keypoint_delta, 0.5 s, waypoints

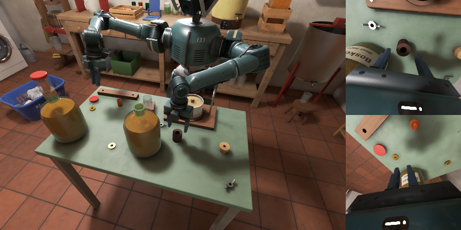R -374 474 724, -14 97 -20, 83 0 -55, 20. L 31 551 503, 1 100 0, 91 -1 -41, 66. Base. Camera 1400, 1 69 72, 100 -2 0

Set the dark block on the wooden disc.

R500500500 L500552499500499499500499501 B500500500
